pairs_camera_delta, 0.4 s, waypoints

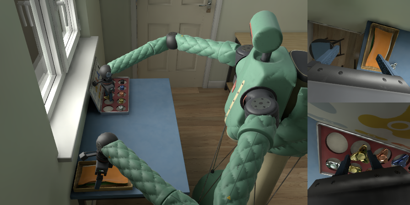R -309 -36 1888, -2 78 63, -55 -53 64, 51. L -241 318 1202, -28 76 59, -5 -63 78, 110. Base. Camera 1217, 2 -78 -63

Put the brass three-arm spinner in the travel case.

R: position x=-1 y=+6 z=+6 rotation rx=-0.4 ry=-0.3 rz=+0.3 grip=-10 | L: position x=+0 y=+0 z=+0
